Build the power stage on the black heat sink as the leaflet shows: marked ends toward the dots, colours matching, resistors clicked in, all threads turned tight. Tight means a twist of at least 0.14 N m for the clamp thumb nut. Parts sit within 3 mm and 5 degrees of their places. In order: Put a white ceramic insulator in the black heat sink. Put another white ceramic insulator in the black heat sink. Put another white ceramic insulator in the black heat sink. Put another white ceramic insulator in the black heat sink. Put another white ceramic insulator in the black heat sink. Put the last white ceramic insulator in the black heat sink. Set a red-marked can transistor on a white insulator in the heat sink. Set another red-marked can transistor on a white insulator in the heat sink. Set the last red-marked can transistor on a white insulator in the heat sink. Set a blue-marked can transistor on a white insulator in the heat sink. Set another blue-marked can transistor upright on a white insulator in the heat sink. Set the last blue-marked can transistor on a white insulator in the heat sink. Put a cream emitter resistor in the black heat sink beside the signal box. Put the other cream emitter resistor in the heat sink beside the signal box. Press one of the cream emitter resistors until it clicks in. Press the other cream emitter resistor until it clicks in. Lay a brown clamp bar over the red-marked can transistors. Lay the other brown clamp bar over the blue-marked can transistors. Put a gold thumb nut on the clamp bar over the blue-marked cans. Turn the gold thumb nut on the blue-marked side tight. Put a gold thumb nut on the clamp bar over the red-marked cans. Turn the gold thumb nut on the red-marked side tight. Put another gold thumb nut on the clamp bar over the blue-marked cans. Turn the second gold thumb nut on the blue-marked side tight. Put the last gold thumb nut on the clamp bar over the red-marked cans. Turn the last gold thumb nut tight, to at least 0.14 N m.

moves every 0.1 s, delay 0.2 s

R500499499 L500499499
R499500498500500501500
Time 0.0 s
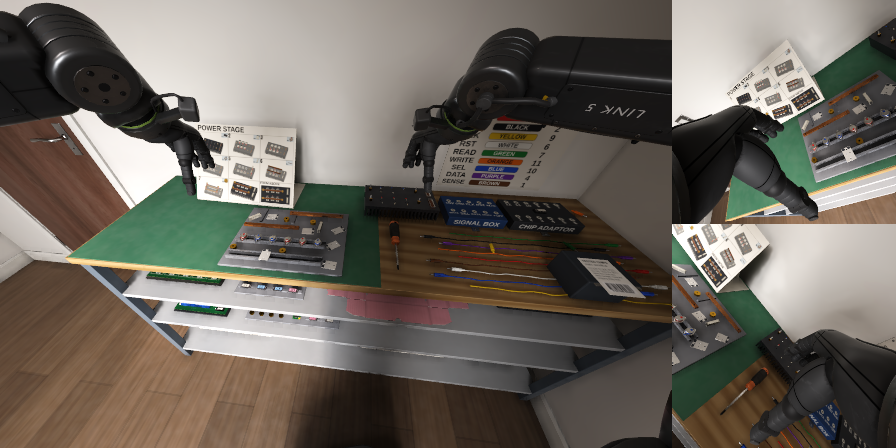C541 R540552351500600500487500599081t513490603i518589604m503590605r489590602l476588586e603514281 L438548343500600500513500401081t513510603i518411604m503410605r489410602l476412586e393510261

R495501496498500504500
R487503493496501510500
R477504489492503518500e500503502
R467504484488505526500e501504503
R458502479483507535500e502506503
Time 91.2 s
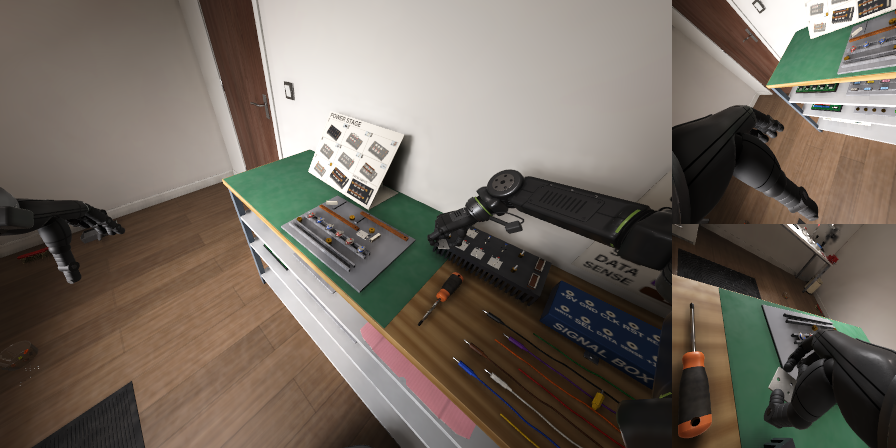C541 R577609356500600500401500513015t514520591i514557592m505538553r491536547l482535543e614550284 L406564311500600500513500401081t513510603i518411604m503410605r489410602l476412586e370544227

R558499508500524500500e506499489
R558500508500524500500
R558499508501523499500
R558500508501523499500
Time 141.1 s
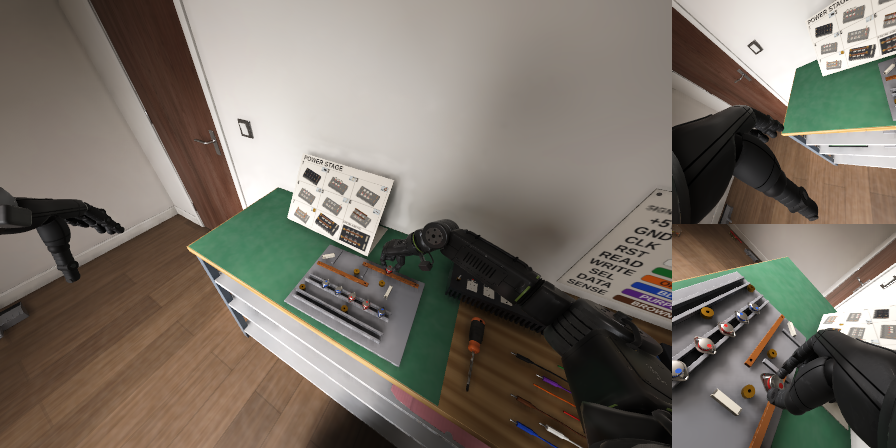C541 R547636359500600501413499549007t513525604i513552605m505538553r491536547l482535543e604587285 L406563311500600500513500401081t513510603i518411604m503410605r489410602l476412586e371543227

R568500493499499500500i501494498r500499502l501499502
R567500493m500499502
R567499493
R567499493
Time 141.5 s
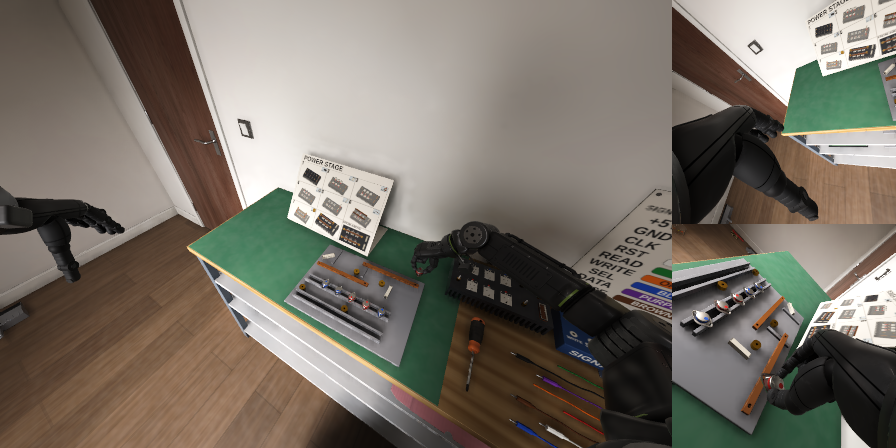C541 R570636357499600500413500549007t513525604i513552605m505537555r491535549l482534545e612583278 L406563311500600500513500401081t513510603i518411604m503410605r489410602l476412586e370543227

R567499493
R566501492t501507499
R562506493t501506499
R555512493t501507498i501493498
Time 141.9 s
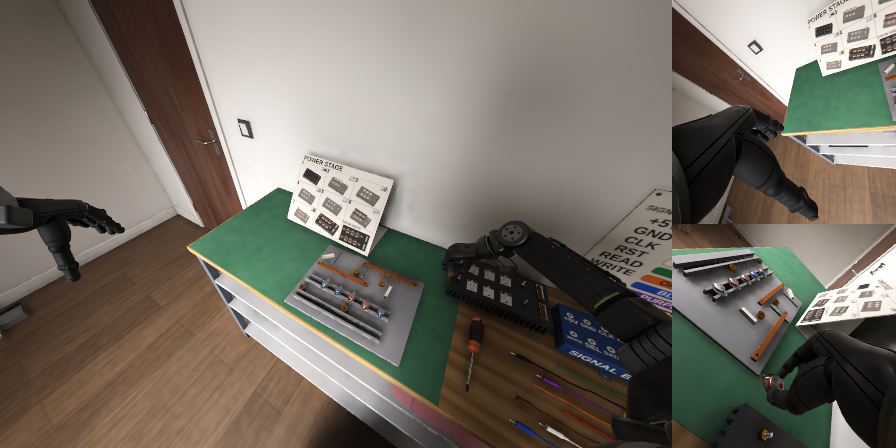C541 R593636355499600500412499548007t513525604i513552605m505537555r491535549l482534545e615580274 L406563311500600500513500401081t513510603i518411604m503410605r489410602l476412586e370543227

R538517495t501508498i501492498
R521519497t500510497i501491497m500501499r500501499l500501499
R508516498t501510497i502489497m500501498r500501498
R503511499t501509497i502491497l500501498
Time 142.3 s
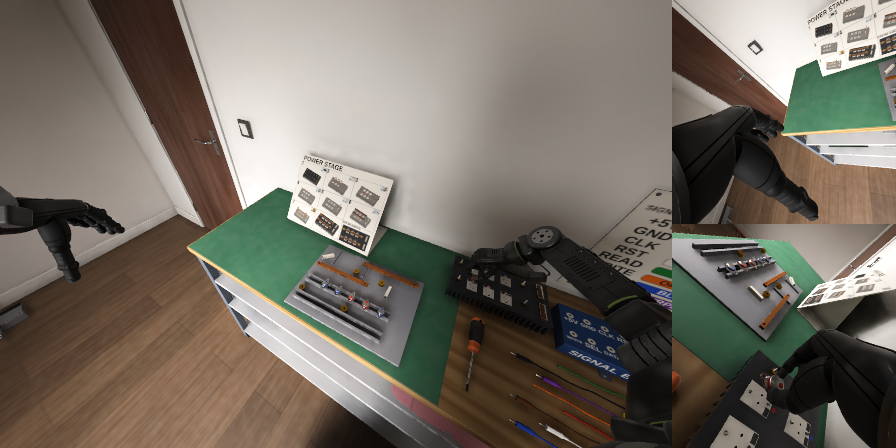C541 R607641354499600500413499548007t513525604i513552605m505537555r491535549l482534545e614581275 L406563311500600500513500401081t513510603i518411604m503410605r489410602l476412586e370543227

R501506499t501505499i501494499l500500499
R500503499m500500501r500500501l500500501
hold
Rm500499502l501499501
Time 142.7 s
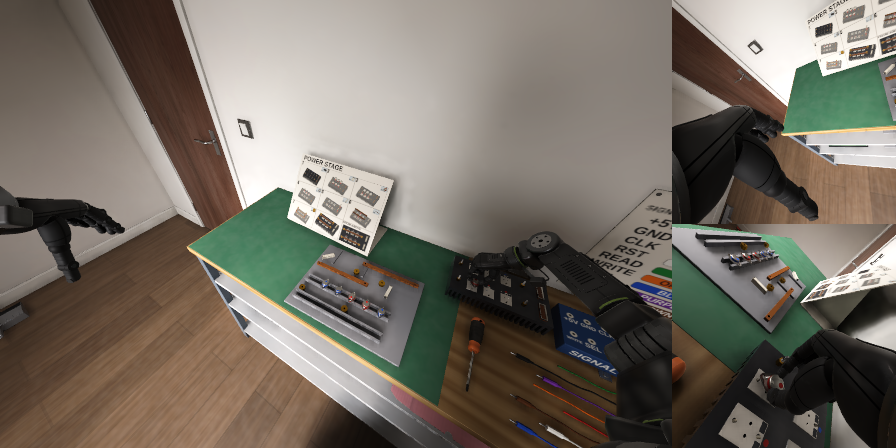C541 R608644354500600500413500548008t513525604i513552606m505538554r491536548l481535543e613583276 L406563311500600500513500401081t513510603i518411604m503410605r489410602l476412586e370543227

hold
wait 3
R499499499
R498499499
hold
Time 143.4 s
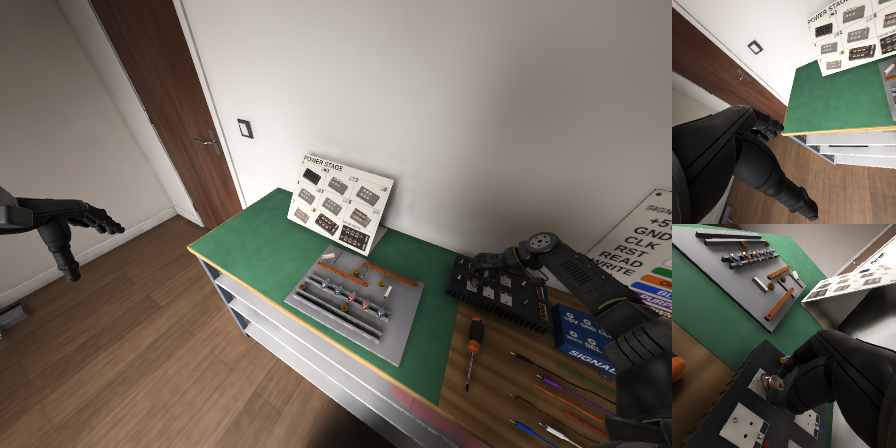C541 R608644354500600500413500548007t513525605i513552606m505537555r491536549l482534544e613583276 L406563311500600500513500401081t513510603i518411604m503410605r489410602l476412586e370543227

hold
hold
R500501499501500500500
R501504499
R500505499
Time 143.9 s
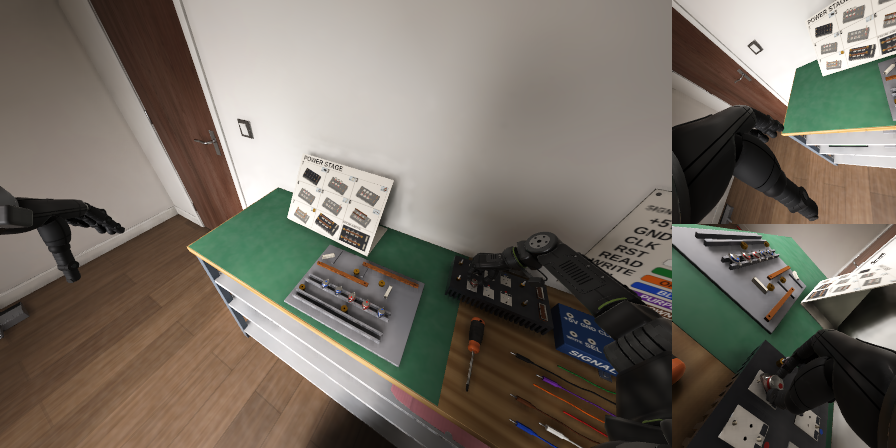C541 R608644354500600500413500548007t513525605i513552606m505537555r491536549l482534544e613583276 L406563311500600500513500401081t513510603i518411604m503410605r489410602l476412586e370543227

R500506500
R499505500
R500505499
R500504499
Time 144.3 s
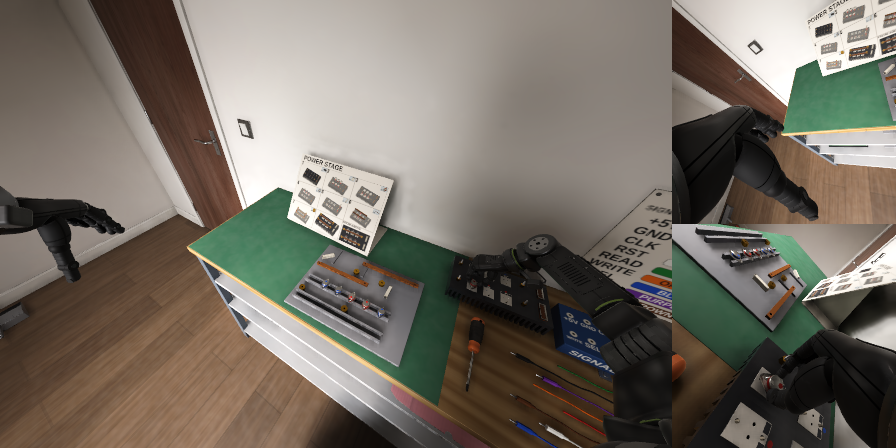C541 R608647354500600500413499548007t513525605i513552606m505537555r491536549l482534544e612584276 L406563311500600500513500401081t513510603i518411604m503410605r489410602l476412586e370543227

hold
R500501499
hold
hold
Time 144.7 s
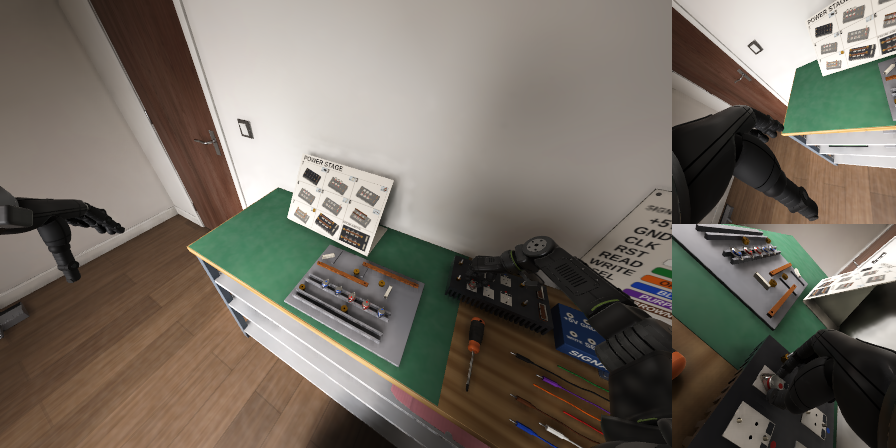C541 R608648354500600500413499548007t513525605i513552606m505537555r491536549l482534544e611585276 L406563311500600500513500401081t513510603i518411604m503410605r489410602l476412586e370543227

Rt500505499i500496499r500500501l500500501
Rt500502500i500499500r500500501l500500501
Rt500499500i500501500r500500499l500500499
Rt500499500i500501500r500500499l500500499
Rt500498500i500502500
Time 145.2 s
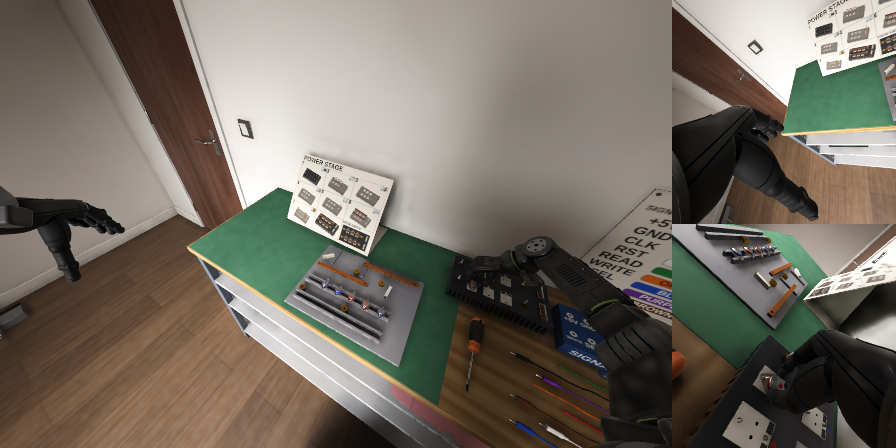C541 R608648354500600500413500548008t513524605i513553606m505537555r491536550l482534545e611585277 L406563311500600500513500401081t513510603i518411604m503410605r489410602l476412586e370543227

Rt500497500i500503500
Rt500494500i500508500m500500501r500500501l500500501
Ri500508499m500500504r500499504
Rt500497500i500505500m500500504l501498503
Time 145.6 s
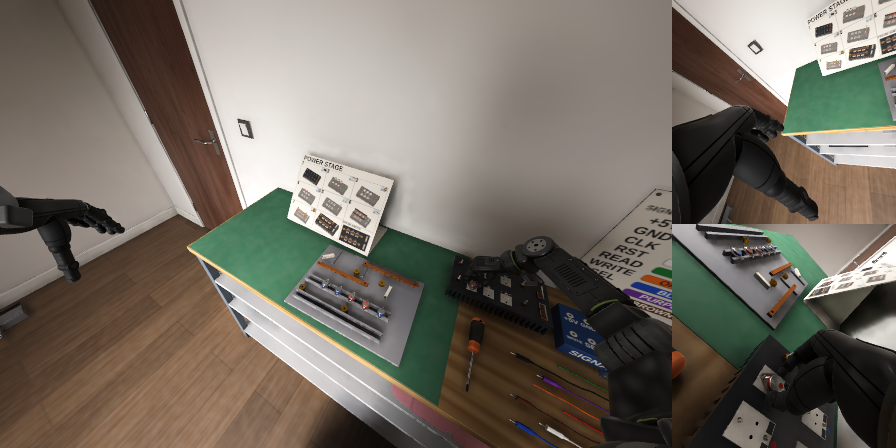C541 R608648354500600500413500548014t513520605i513557606m505537556r492535549l482534544e611585276 L406563311500600500513500401081t513510603i518411604m503410605r489410602l476412586e370543227

Ri500501500m500500505r500500503
Rr500500502l501499503
Rr500500502
Rm500500501
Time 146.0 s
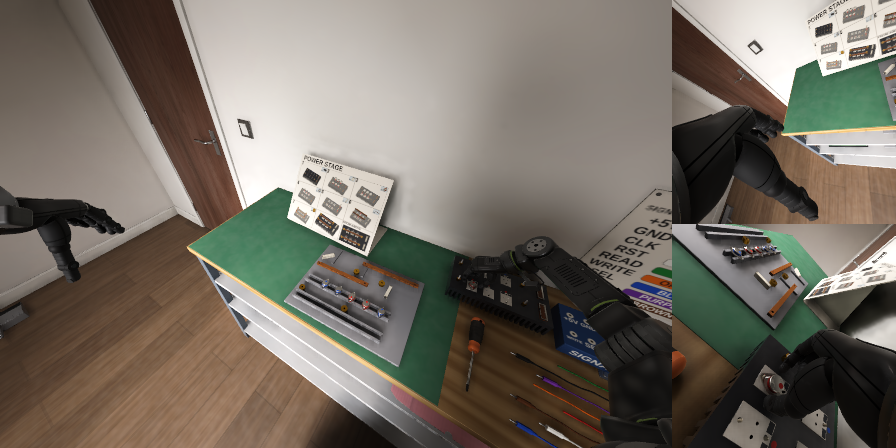C541 R608648354500600500413500548019t513517605i513561606m505536561r492535553l482532548e611585277 L406563311500600500513500401081t513510603i518411604m503410605r489410602l476412586e370543227

R499495499l500500501
R499489498t500501500r500499501e506491498
R498481498l500500501e508489495
R493476497e510487493
R477477495
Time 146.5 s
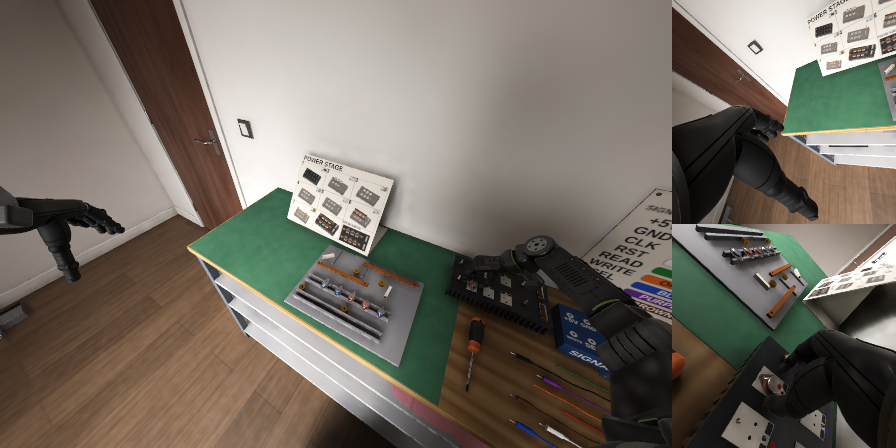C541 R608646354500600500413500549019t513518605i513561606m505536562r492534555l482532549e613582275 L406563311500600500513500401081t513510603i518411604m503410605r489410602l476412586e370543227

R460482493l500501501
R446489491
R438494489
R434498489500501501500
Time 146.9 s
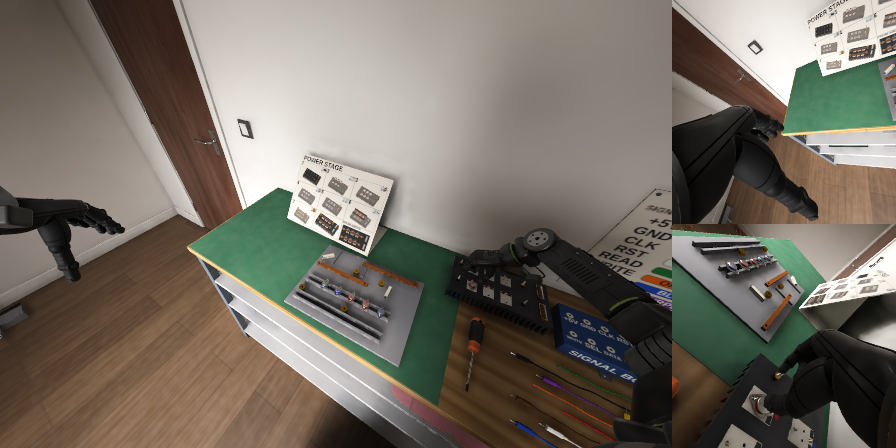C541 R599639353500600500413500549018t513518605i513561606m505536562r492534555l482533550e616579271 L406563311500600500513500401081t513510603i518411604m503410605r489410602l476412586e370543227

R433499489
R433499489
R434499489
R434499489e491509511
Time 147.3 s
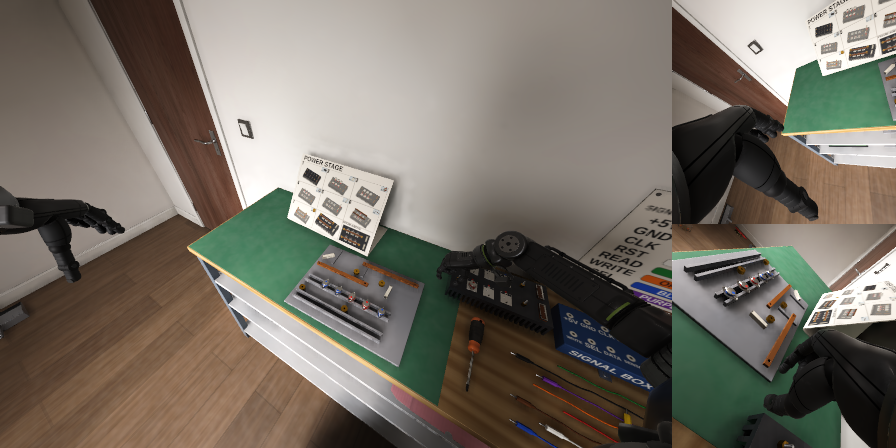C541 R578639350501600500413500549018t513518605i513561606m505536562r492534555l482533550e617580270 L406563311500600500513500401081t513510603i518411604m503410605r489410602l476412586e370543227

R434499489
R434499489
R433499489
R434500489
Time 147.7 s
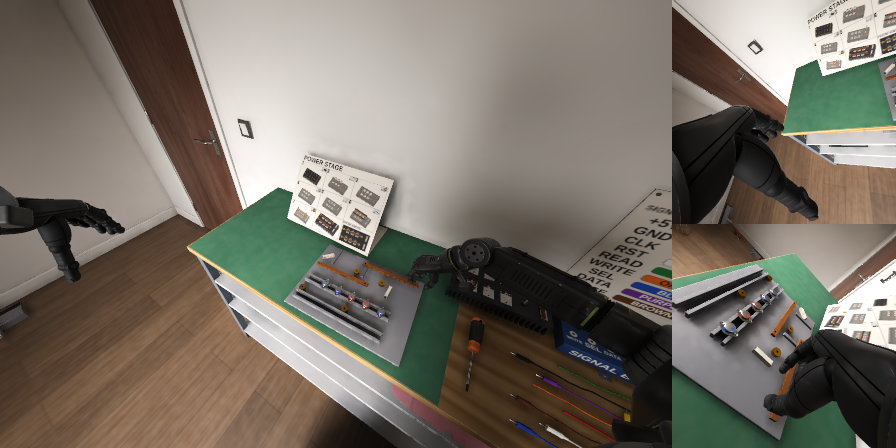C541 R555638346500600500413500549018t513518605i513561606m505536562r492534555l482533550e613584274 L406563311500600500513500401081t513510603i518411604m503410605r489410602l476412586e371543227

R436502489
R442511490500501500500
R451520491
R468525494
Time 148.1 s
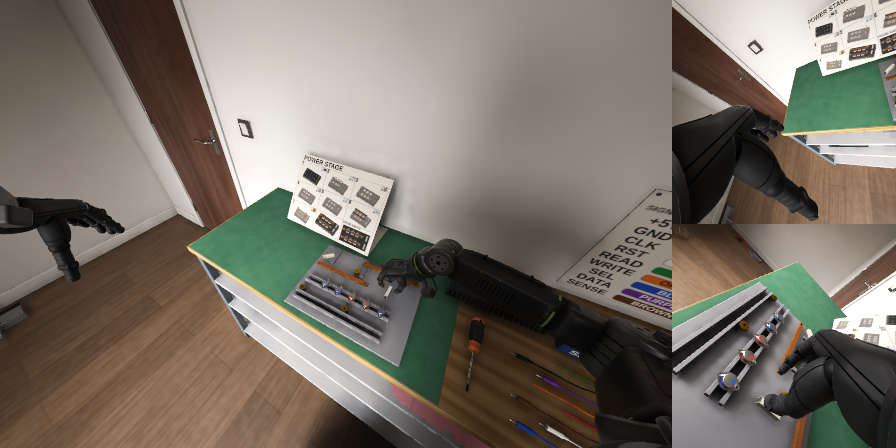C541 R533639343500600500413500549018t513518605i513561606m505536562r492534555l482533550e605591281 L406563311500600500513500401081t513510603i518411604m503410605r489410602l476412586e371543227

R484523496
R495517498
R500512499
R501507499
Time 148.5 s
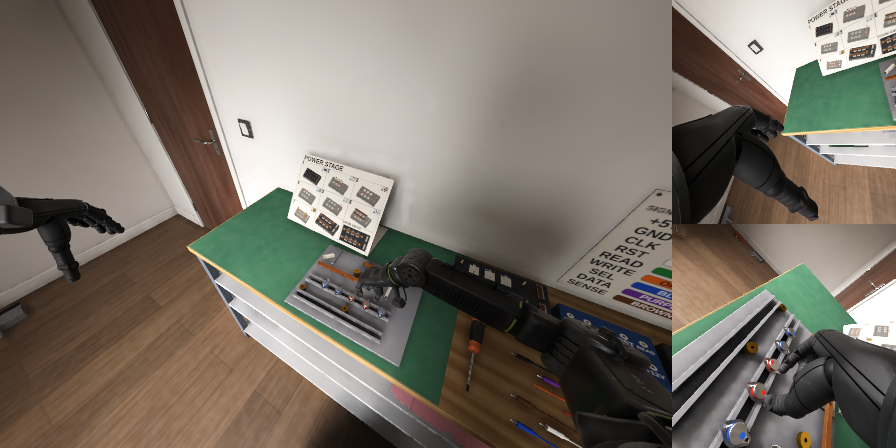C541 R523647341500600500413500550018t513518605i513561606m505536562r492534555l482533550e599597282 L406563311500600500513500401081t513510603i518411604m503410605r489410602l476412586e371543227

hold
hold
hold
hold
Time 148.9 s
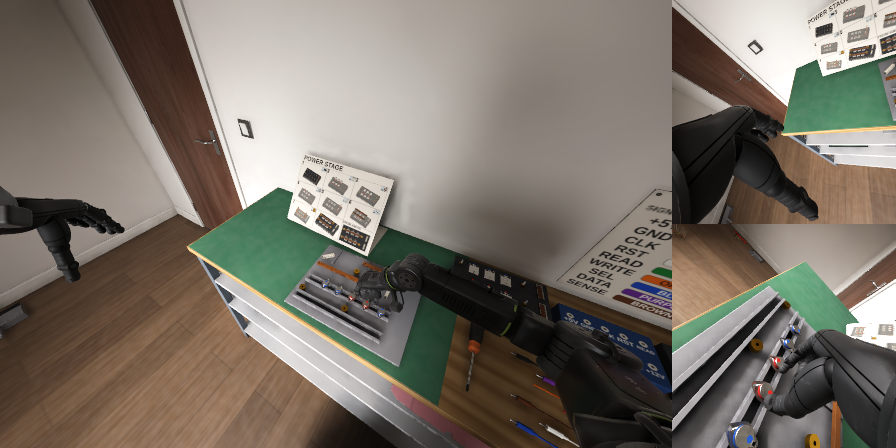C541 R523649341500600500413500550018t513518605i513561606m505536562r492534555l482533550e599598282 L406563311500600500513500401081t513510603i518411604m503410605r489410602l476412586e371543227

hold
R501500499
R502500499
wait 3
R501505500
R501510501
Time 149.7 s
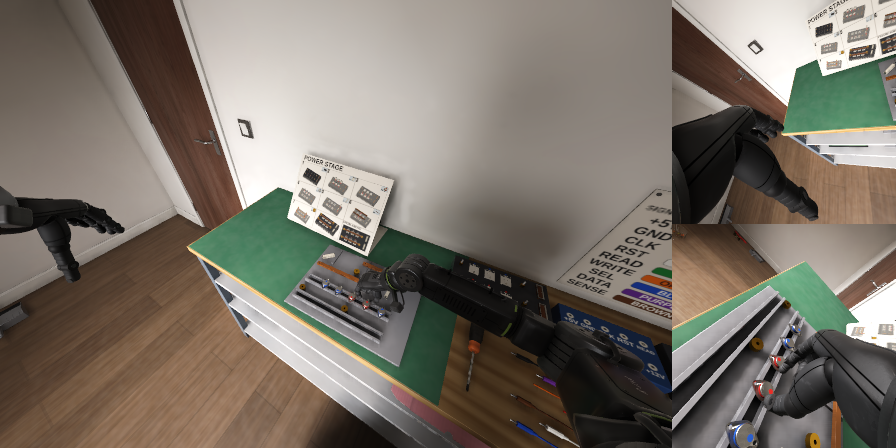C541 R523649341500600500413500550018t513518605i513561606m505536562r492534555l482533550e599598282 L406563311500600500513500401081t513510603i518411604m503410605r489410602l476412586e371543227

R501514501
R501514500
R501511499
R501508499
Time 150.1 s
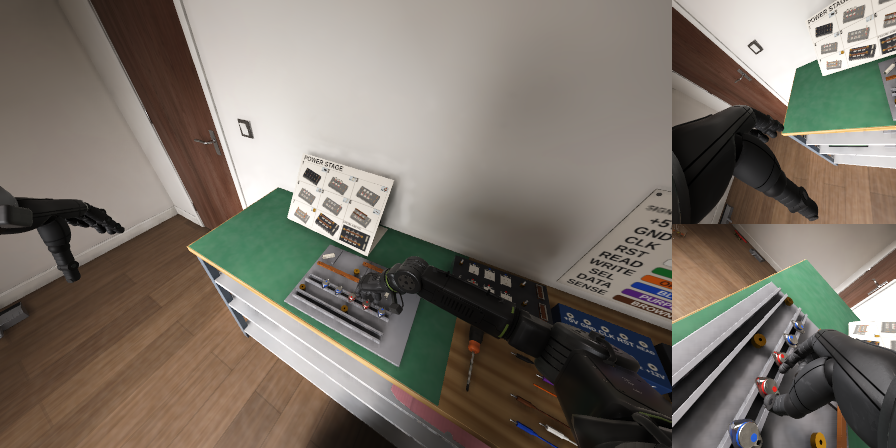C541 R523654342500600500413500550018t513518605i513561606m505536562r492534555l482533550e598599281 L406563311500600500513500401081t513510603i518411604m503410605r489410602l476412586e371543227

hold
hold
hold
R500500499
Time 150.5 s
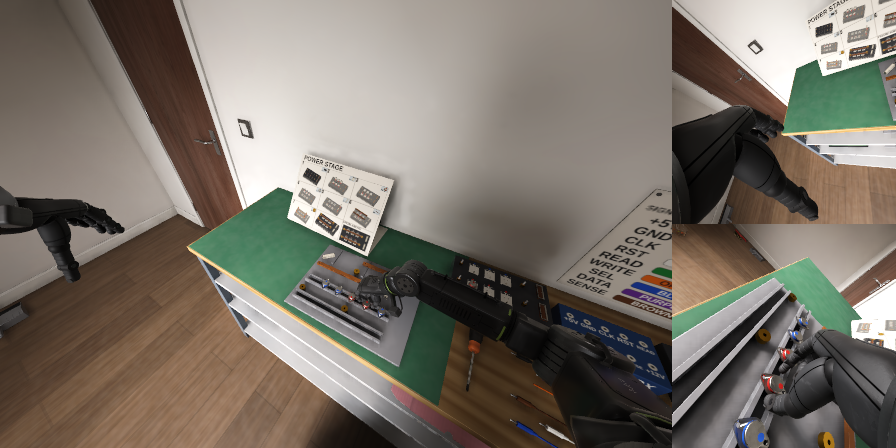C541 R523656342500600500413500550018t513518605i513561606m505536562r492534555l482533550e597600281 L406563311500600500513500401081t513510603i518411604m503410605r489410602l476412586e371543227

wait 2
Rt500506500i500494500
hold
Rt500506500i500493500
Rt500505500i500493500
Rt500505500i500493500
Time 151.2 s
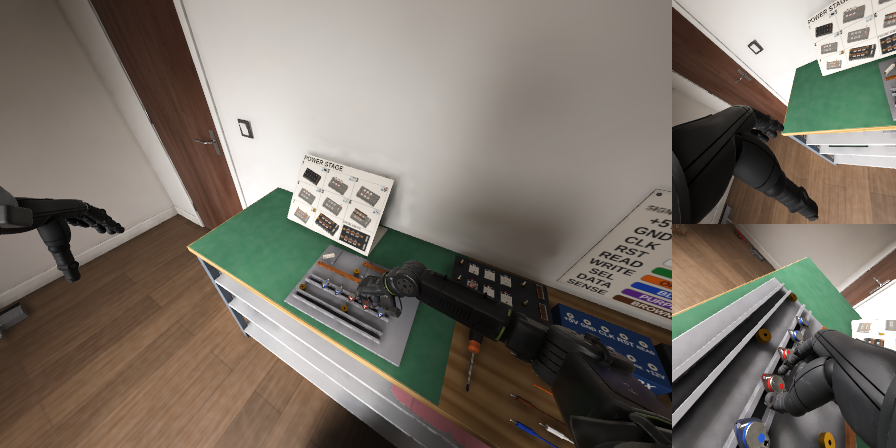C541 R523656342500600500413500550011t513523605i513556606m506536562r492534555l482533550e597600281 L406563311500600500513500401081t513510603i518411604m503410605r489410602l476412586e371543227

Rt500504498i500495498l500500499
Rt501509497i502491496m500500498r500500498l500500498
Rt501511496i502490496m500500497
Rt501512497i502490497r500500497l501500498
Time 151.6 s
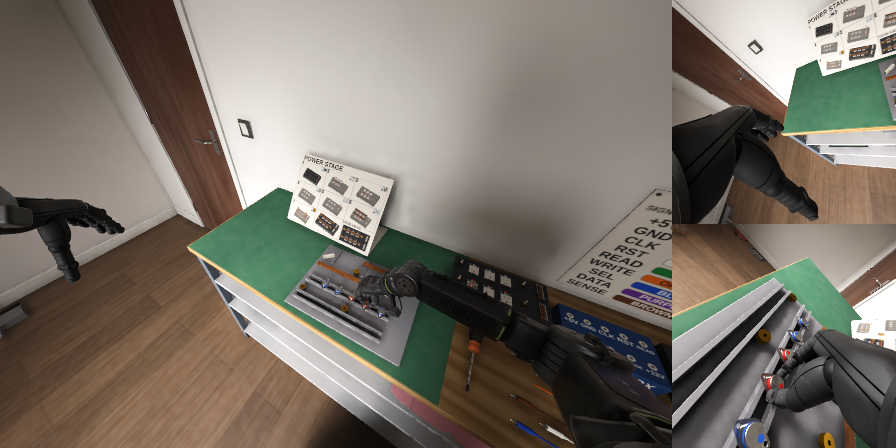C541 R523656342500600500413500550008t513524605i513553606m506536562r492534555l482533550e597600281 L406563311500600500513500401081t513510603i518411604m503410605r489410602l476412586e371543227

Rt500507498i500493498m500500497l501500498
Rt500506499i500494499m500500497r500500498
Rr500500498l500500498
Rr500501498
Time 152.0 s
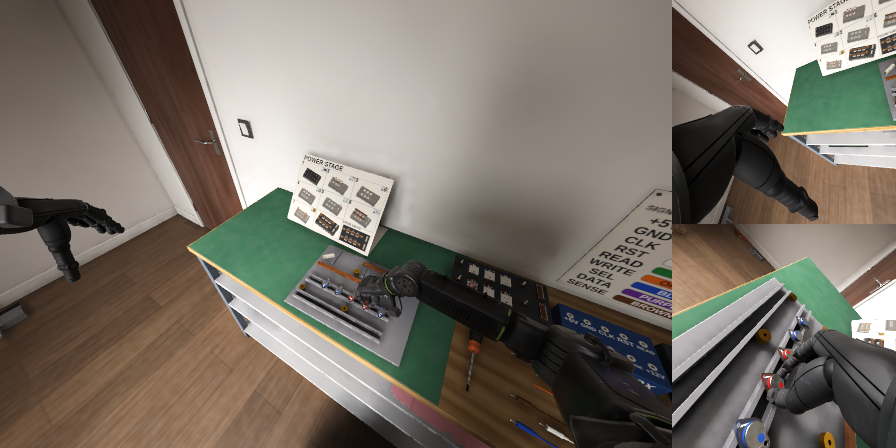C541 R523656342500600500413500550007t513525604i513552605m506537558r492534552l482533547e597600281 L406563311500600500513500401081t513510603i518411604m503410605r489410602l476412586e371543227

Rl500501499
R501499499
R501495499
R501489499
R501479500
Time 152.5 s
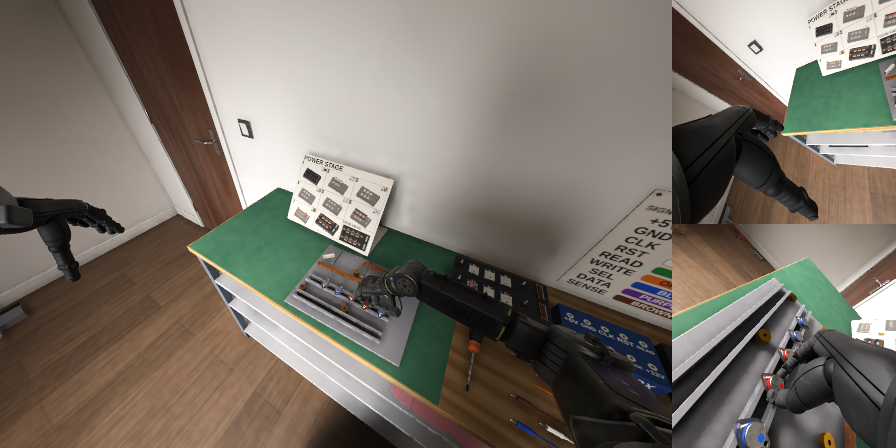C541 R523656342500600500413500550007t512525605i513552606m506537557r492534550l482534546e597600281 L406563311500600500513500401081t513510603i518411604m503410605r489410602l476412586e371543227

R502470499
R508460500
R517454500
R535461501500499500500t501507498
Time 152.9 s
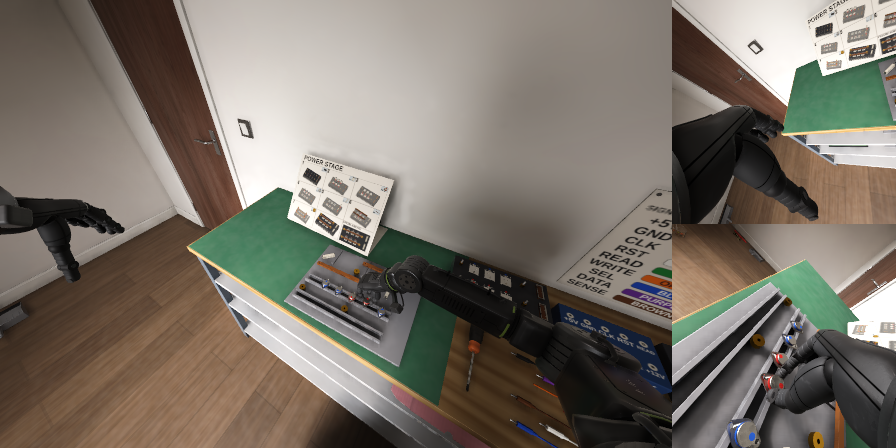C541 R524648342500600500413500550007t512525605i513552606m506537557r492534550l482534546e600596282 L406563311500600500513500401081t513510603i518411604m503410605r489410602l476412586e371543227

R551473502t501508498i501492498m500501499r500501499l500500499
R563486503t501509497i501491497m500501498
R568494503t501510497i502490496r500501498l500500498
R570498504t501509498i502491497m500500498l500501498
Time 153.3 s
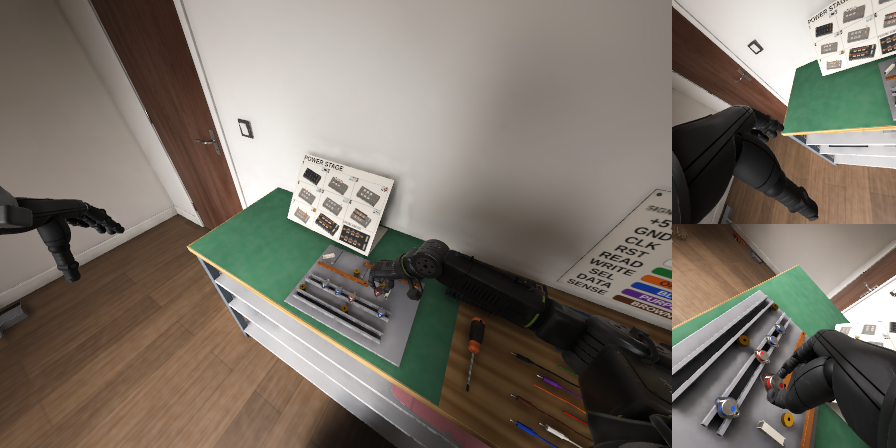C541 R536637342500600500413500549007t513525605i513553606m506537556r492535550l482534545e609587278 L406563311500600500513500401081t513510603i518411604m503410605r489410602l476412586e371543227

R570499504t501506499i501495499l500501499
R569499503m500499500l500500501
R569499503m500500501r500500501
R569499503m500500502
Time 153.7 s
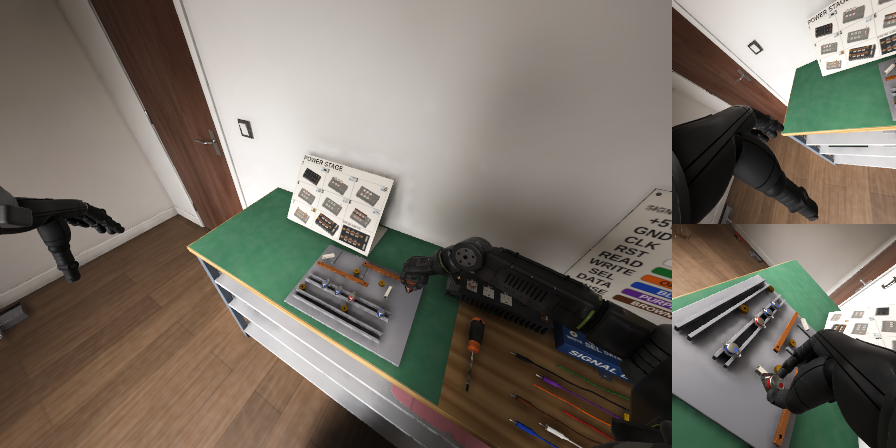C541 R559636344500600500413500549007t513525605i513553606m506537554r492536548l482535543e617579270 L406563311500600500513500401081t513510603i518411604m503410605r489410602l476412586e370543227

R569500504
R569499504
R569499503i501493498
R569499503t501507498i501491497e501495502
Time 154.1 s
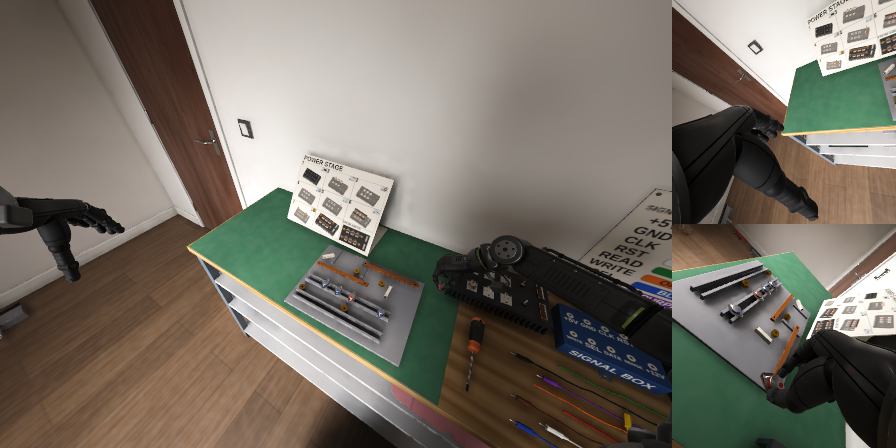C540 R582636346500600500413500549007t513526605i513553606m506537556r492536549l482534545e620575266 L406563311500600500513500401081t513510603i518411604m503410605r489410602l476412586e370543227

R567501503t501509498i501490497m500500499
R564506503t501510497i501490497m500500498r500500499l500500499
R556513502t501512496i502489496
R539518501t501513496i502488496m500501498r499501498l500501498
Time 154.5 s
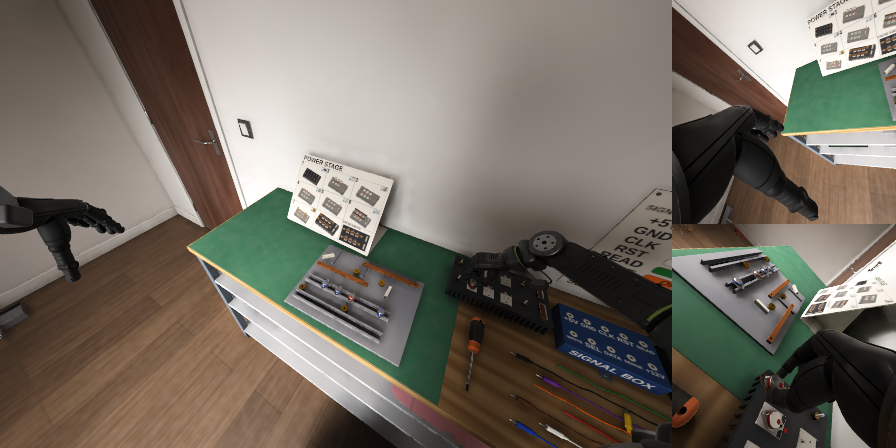C540 R606636347500600500413499549007t513525605i513552605m506537555r492536549l482534545e620574267 L406563311500600500513500401081t513510603i518411604m503410605r489410602l476412586e370543227

R521520500
R508517499
R502512499
Rt500509498i501492498
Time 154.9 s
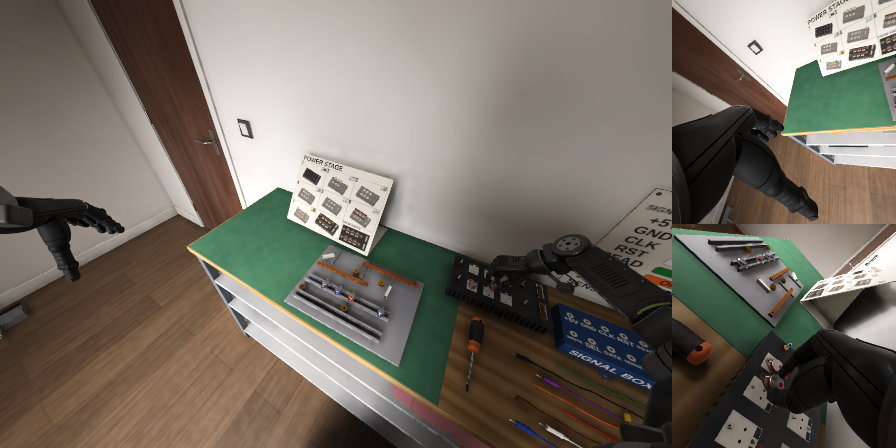C541 R618642348499600500413499549007t513526604i513552605m506538553r491536547l481535543e616579272 L406563311500600500513500401081t513510603i518411604m503410605r489410602l476412586e370543227

R500503499t500505499i501495499r500500501l501499501
Rm500499501r500499501
Ri501494498m500499502r500499502l501499502
hold
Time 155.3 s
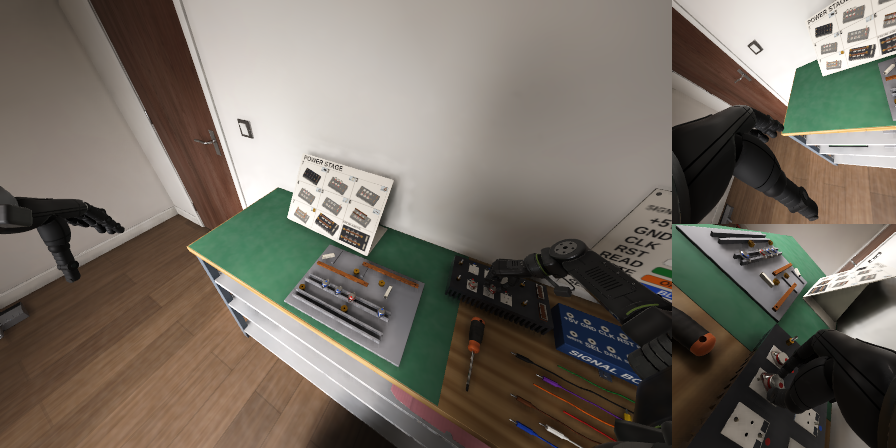C541 R619644348500600500413500549008t513526605i513553606m506538553r491536548l482535543e616580272 L406563311500600500513500401081t513510603i518411604m503410605r489410602l476412586e370543227

hold
hold
hold
R498499498
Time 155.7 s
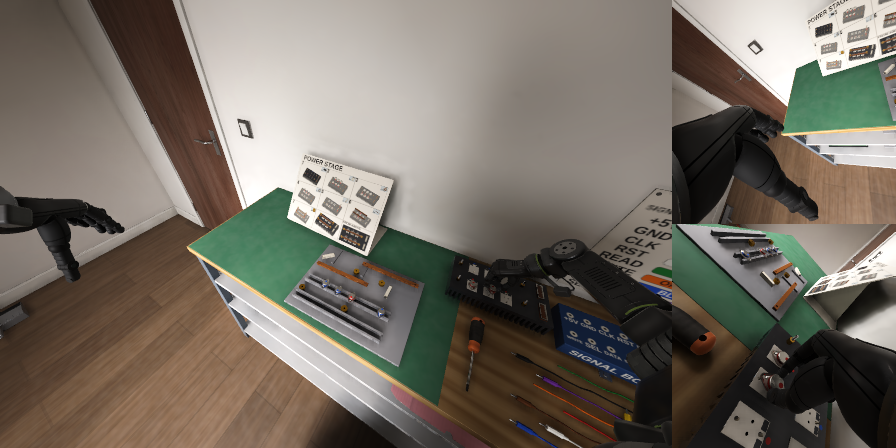C541 R619644348500600500413500549007t513525605i513553605m506537555r491535549l482534545e616580272 L406563311500600500513500401081t513510603i518411604m503410605r489410602l476412586e370543227

hold
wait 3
R499500500
R499501501
R499501501
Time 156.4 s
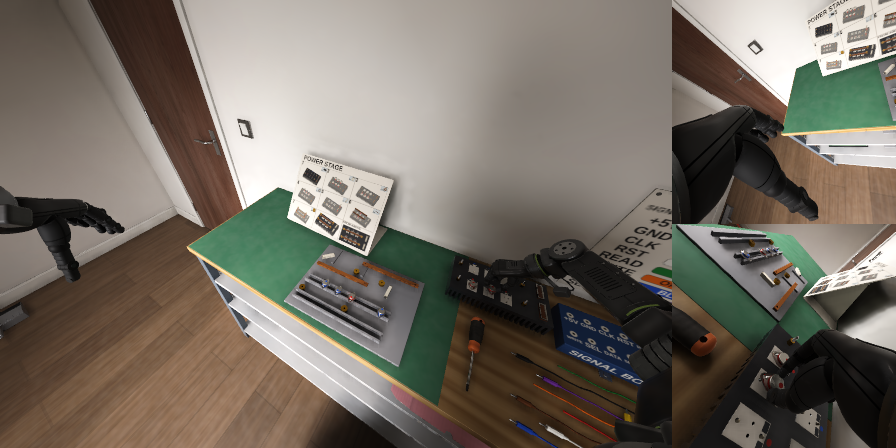C541 R618644348500600500413500549007t513525605i513553605m506537555r491535549l482534545e616580272 L406563311500600500513500401081t513510603i518411604m503410605r489410602l476412586e370543227

hold
hold
R500499499
hold
